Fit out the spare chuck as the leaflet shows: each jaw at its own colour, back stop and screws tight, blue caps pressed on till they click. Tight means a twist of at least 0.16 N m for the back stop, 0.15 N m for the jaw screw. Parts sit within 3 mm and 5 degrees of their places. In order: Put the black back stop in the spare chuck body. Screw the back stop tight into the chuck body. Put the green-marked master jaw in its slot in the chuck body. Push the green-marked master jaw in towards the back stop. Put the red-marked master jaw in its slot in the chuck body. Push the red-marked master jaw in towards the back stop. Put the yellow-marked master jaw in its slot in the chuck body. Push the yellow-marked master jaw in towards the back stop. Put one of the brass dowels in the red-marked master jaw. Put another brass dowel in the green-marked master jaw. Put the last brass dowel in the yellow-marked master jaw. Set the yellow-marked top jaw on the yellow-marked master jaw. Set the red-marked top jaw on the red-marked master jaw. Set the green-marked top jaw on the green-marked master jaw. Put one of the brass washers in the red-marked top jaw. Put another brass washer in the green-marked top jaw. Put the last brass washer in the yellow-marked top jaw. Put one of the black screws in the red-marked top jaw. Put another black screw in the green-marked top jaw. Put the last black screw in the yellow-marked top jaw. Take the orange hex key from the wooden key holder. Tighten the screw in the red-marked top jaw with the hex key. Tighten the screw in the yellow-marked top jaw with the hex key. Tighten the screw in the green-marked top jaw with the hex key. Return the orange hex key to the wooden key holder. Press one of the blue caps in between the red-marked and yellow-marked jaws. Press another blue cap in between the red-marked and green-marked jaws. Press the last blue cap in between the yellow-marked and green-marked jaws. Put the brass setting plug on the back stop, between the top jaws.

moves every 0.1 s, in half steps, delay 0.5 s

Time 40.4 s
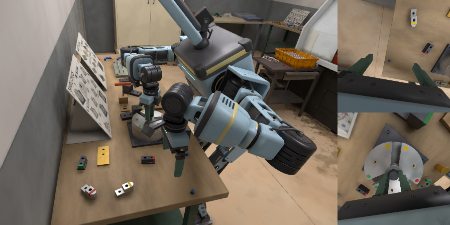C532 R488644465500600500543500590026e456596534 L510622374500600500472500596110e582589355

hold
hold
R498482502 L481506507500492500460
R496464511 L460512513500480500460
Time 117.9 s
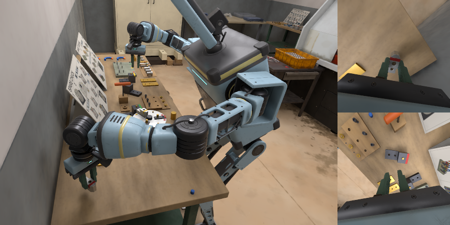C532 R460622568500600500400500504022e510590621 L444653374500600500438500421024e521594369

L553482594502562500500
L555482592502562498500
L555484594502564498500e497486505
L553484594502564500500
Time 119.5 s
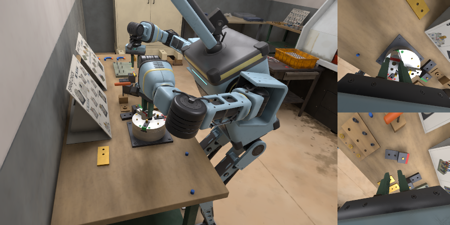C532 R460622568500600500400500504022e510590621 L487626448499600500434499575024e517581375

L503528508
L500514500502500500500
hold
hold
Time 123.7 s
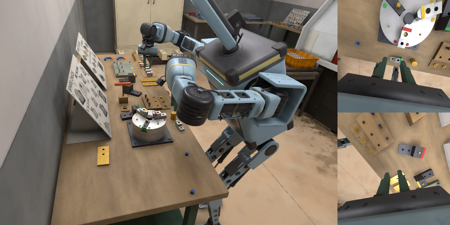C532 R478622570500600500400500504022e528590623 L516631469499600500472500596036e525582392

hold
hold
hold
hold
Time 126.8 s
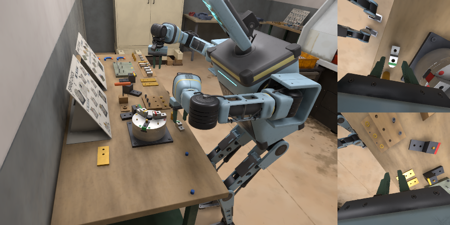C532 R492622571500600500400500504022e542591624 L525656479500600499410499455046e535594403

L500500500502500500474
hold
hold
hold
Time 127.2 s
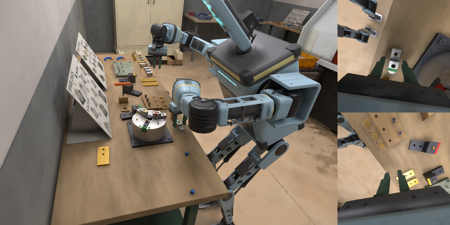C532 R492622571500600500400500504022e542591624 L525662479500600499411499455046e535597403

hold
hold
L500476500500500500495
L500450500
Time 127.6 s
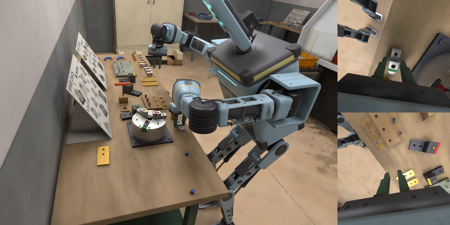C532 R492622571500600500400500504022e542591624 L525662479500600500411500455029e535598403

L498422500
L495404497498504500500e502442498
L480398489500510500500e505436495
L462406478500518500500
L440428462500530498500
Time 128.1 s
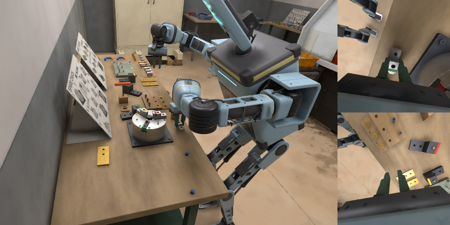C532 R492623571500600500400500504022e542591624 L525660479500600500411500455024e535597403

L424448450500540500500
L413468444500544500500
L409480443500546502500
L409488443500546500500
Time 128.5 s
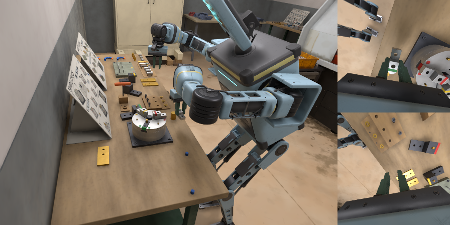C532 R492622571500600500400500504022e542590624 L523641478499600500409499458024e536586402

L411492443500546500500
L424506450500540502500
L440522462500532502500
L466530480498518502500
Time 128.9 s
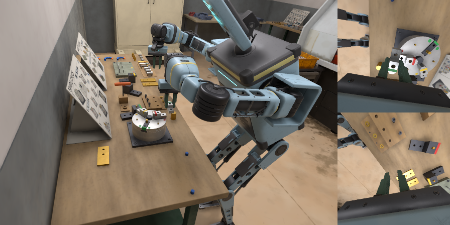C532 R492622571500600500400500504022e542590624 L508629468500600500401500483024e538581397

L489526496
L500514502
L502504502500500500500
hold
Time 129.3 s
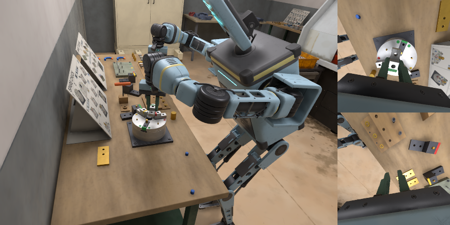C532 R492623571500600500400500504022e542590624 L489628456500600500401500516024e538583397

hold
hold
hold
hold
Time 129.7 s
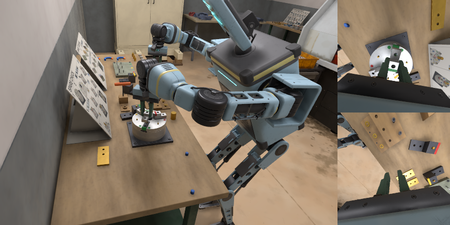C532 R492623571500600500400500504022e542590624 L485633454499600500403499524024e537586397

L499508496
L497518494
L497520496
L500518500
L502522502500500500500
L500528502
L500524502
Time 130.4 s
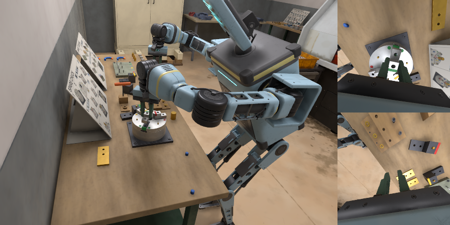C532 R492622571500600500400500504022e542590624 L485635453499600500403500524024e537586397

hold
hold
L500500502
L500486502
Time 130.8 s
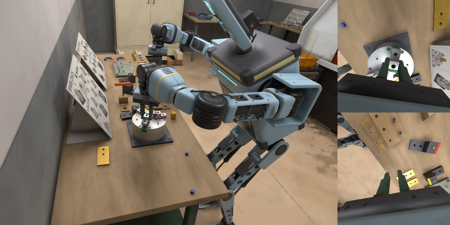C532 R492622571500600500400500504022e542590624 L485638453499600500403499524024e537588397

L503474504
L503466504
L502478500
L500492500
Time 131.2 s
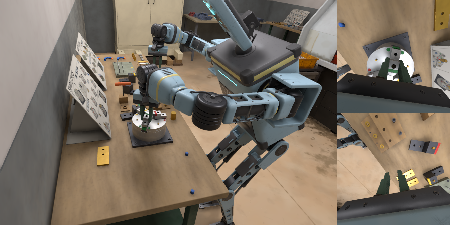C532 R492622571500600500400500504022e542590624 L485639454499600500403499524024e537589397

hold
L500498500
hold
hold
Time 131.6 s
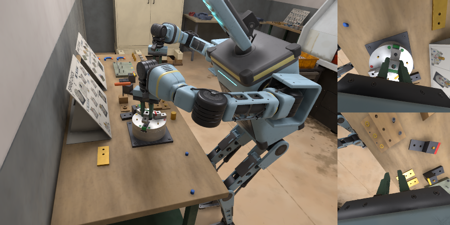C532 R492622571500600500400500504022e542590624 L485634454499600500403499524024e537586397

hold
L500506498485500505500
L500512498471500507500
L500514500465500508500
L498514498467500508500
L500516498481500505500
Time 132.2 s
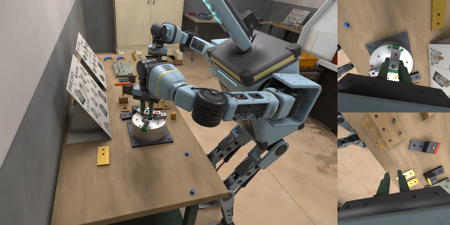C532 R492622571500600500400500504022e542590624 L485633454499600500403499524024e537586397

L500516500
L500518500
L500520500
L500514502
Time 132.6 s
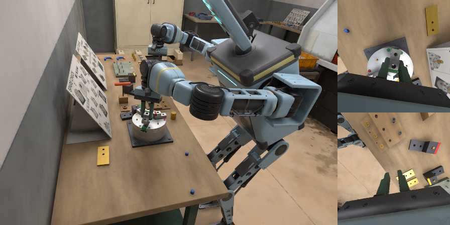C532 R492623571500600500400500504022e542590624 L485636454494598480403499524024e536584402

L500504500498500500500
L500500500
hold
hold
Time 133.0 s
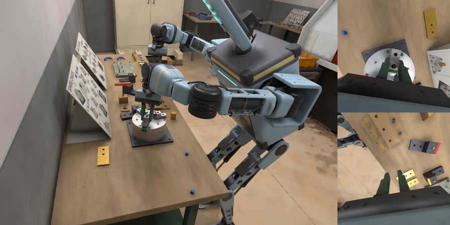C532 R492622571500600500400500504022e542590624 L485640453493597475403499524024e535584405

hold
L502500500500500500512
hold
hold
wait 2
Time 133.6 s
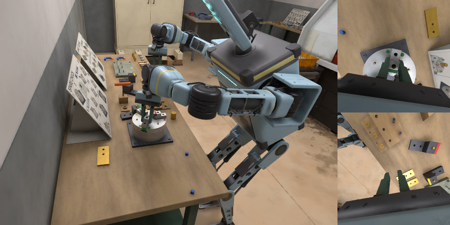C532 R492622571500600500400500504022e542590624 L485642453493596474403499524024e534585405

hold
hold
hold
L498500500
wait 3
R507508484500514500513 L500482500
R514518465500528500500 L502464498
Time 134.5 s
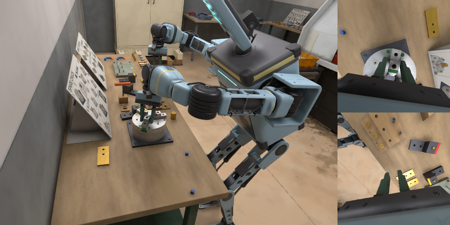C532 R492622571500600500400500504022e542590624 L485642453493596474403499524036e534585405

R521528446500544500500 L511456482502500500500
R525536433500556500500 L526460463504500497500
R529540422498564500500 L544468439506500497500e532480425
R532542417498568500500 L556478425506500499500e545486407
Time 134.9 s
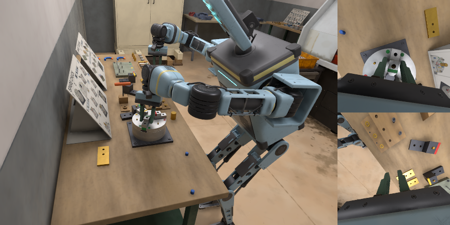C532 R492623571500600500400500505022e542590624 L485641453493596474403499524036e534585405

R534544417498570500500 L563486418506498499500e554494401
R532544417498570500500e446516457 L564490416508498497500e561500408
R531548421498568498500e447516452 L564492416508500497500e565502407
R527554424498562500500 L562492416508500497500e575500416
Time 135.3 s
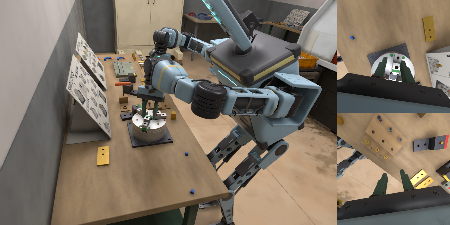C532 R496628560500600500406500534035e538592622 L487633450493597475403499524036e536581401

R526564439500552500500 L562494416508500497500
R518566454500540500500 L562490416508500497500
R512558474498522500500 L565490418506500497500
R504544489498510500500 L563490418506500497500
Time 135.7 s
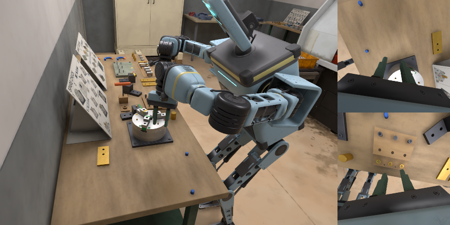C532 R503639540500600500439500579035e527595614 L502629430494598481403499523036e547579380

R502522498 L563490418506500497500
L562492416508500497500
L562492416508500497500
L563492418506500497500e605510473
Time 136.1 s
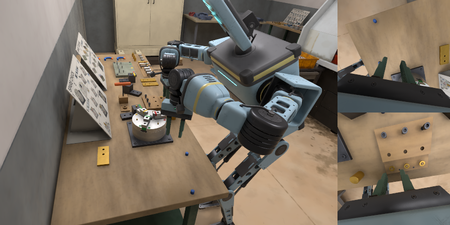C532 R508652528500600501470499595035e518601605 L515628412496599486403499523036e565580362

L563490418506500497500e604510478
L563490418508500497500e601512486
L559492419508498497500e594514492
L556492425506498497500
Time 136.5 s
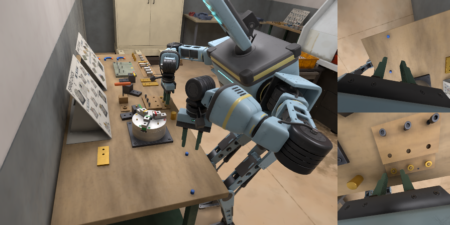C532 R508657528500600500472500596035e518604604 L528625394497600492403499524036e586583350

L545494441504500497500
L531496458
L516498477502500500500
hold
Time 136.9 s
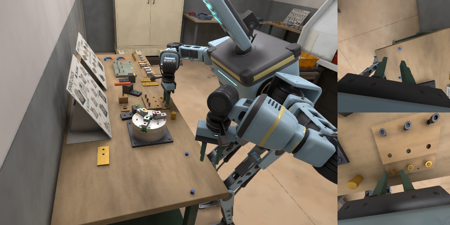C532 R508657528500600500472500596035e518604604 L542624376499600497403499524036e608586345

hold
hold
R498514500
R496526501
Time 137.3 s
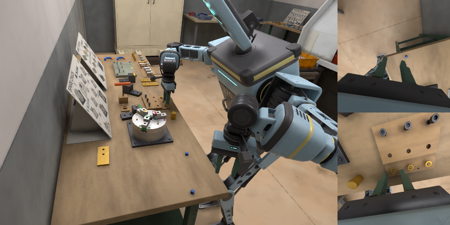C532 R508657528500600500472500596035e518604604 L551622364500600500403500523036e622588345

R498528500
R500520500
R500510500
hold
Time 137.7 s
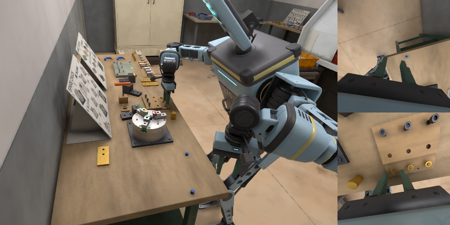C532 R508657528500600500472500596035e518604604 L551622364500600500403500523036e623588345

hold
R500500500500500500480
hold
hold
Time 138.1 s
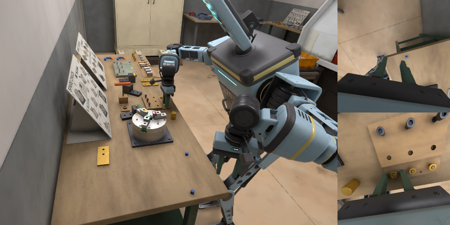C532 R508662528500600500472500596035e518606604 L551622364500600500403500523036e623588345

hold
hold
R500500500500500500496
hold
hold
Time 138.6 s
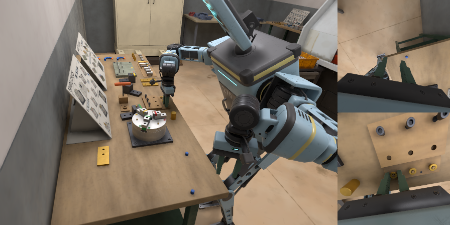C532 R508662528500600500472500596018e518606604 L551622364500600500403500523036e623588345

R500480500
R499456496
R497434482
R498422464
R495424438e448472436
R493436414e439474409
R494452399e440480393
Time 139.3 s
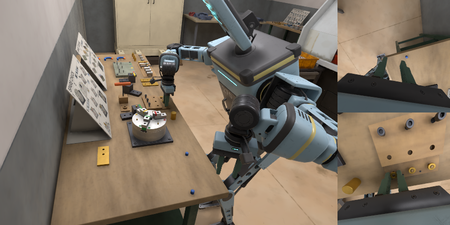C532 R508659528500600500472500596018e518606604 L551622364500600500403500523036e623588345

R493464392e448484389
R495470391e458486388
R495468391e468468388
R493468390e477454394
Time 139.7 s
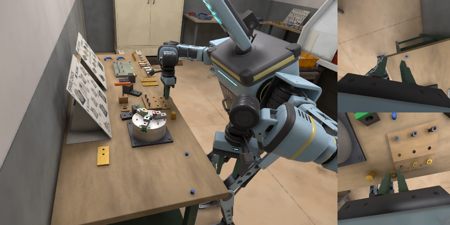C532 R507644518500600500472500596018e511601596 L551622364500600500403500523036e623588345

R493474392e486464399
R495490405e495482412
R495508424
R496520456
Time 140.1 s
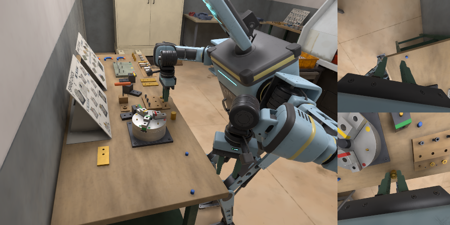C532 R505635495500600501472500596018e499597572 L551622364500600500403500523036e623588345

R500526486
R500518500
hold
hold
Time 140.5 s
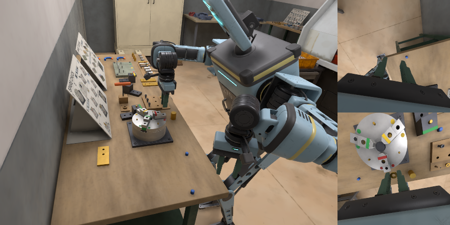C532 R504631475500600501472499596018e496590550 L551622364500600500403500523036e623588345

L500500500
hold
hold
hold
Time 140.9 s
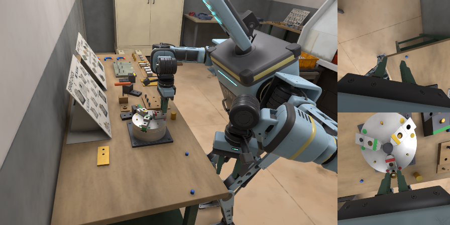C532 R504636470500600500472500596018e496592545 L551622364500600500403500523036e623588345

R500510500
R500520500
R500522500
R500516500
hold
R500502500
hold
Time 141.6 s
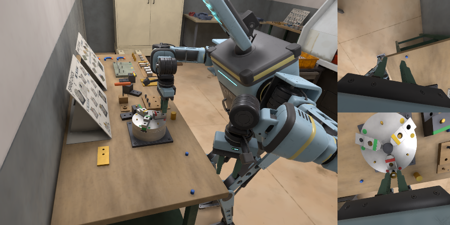C532 R504636470500600500472500596018e496592545 L551622364500600500403500523036e623588345

hold
R500500500500500500510
R500500500500500500509
hold
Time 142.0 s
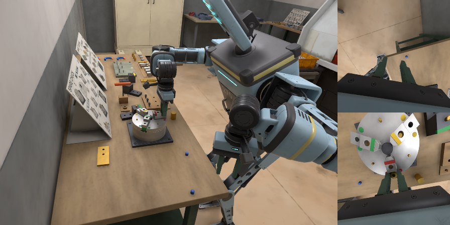C532 R504640470500600500472500596018e496594545 L551622364500600500403500523036e623588345

hold
hold
hold
R500482502
R499462508
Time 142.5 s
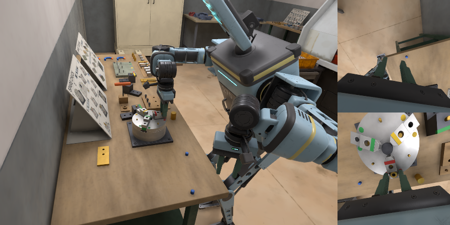C532 R504640470500600500472500596027e496594545 L551622364500600500403500523036e623588345

R500456535
R501464563
R499486587
R499508598500500500508e509506600
R500520602e517512607
R502522601e525514605
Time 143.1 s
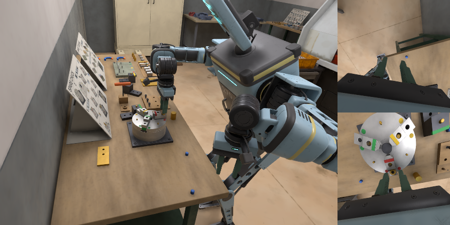C532 R504635471500600500472500596027e496592546 L551622364500600500403500523036e623588345

R502526601e533514604
R500526602e540514603
R500526602e550510601
R500526602
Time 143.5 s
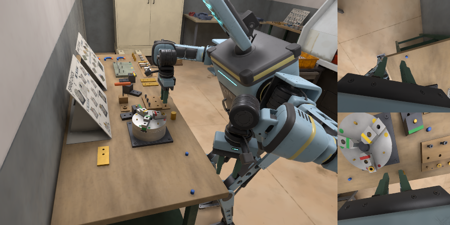C532 R504633490499600499472500596027e497591563 L551622364500600500403500523036e623588345

R501528599 L500500500
R501536597
R500548583
R501560565502500500500
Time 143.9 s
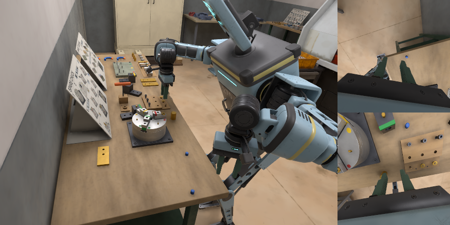C532 R504638509500600499472500596035e504595585 L551622364500600500403500523036e623589345

R500558536
R498546514
R499526504
hold
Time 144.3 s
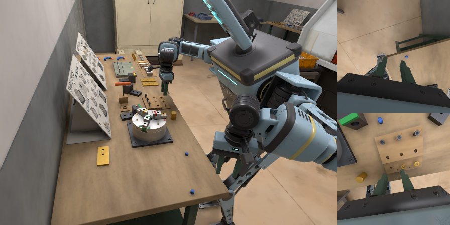C532 R504645533500600499472501596035e518596606 L551622364500600500403500523036e623588345

hold
hold
hold
hold
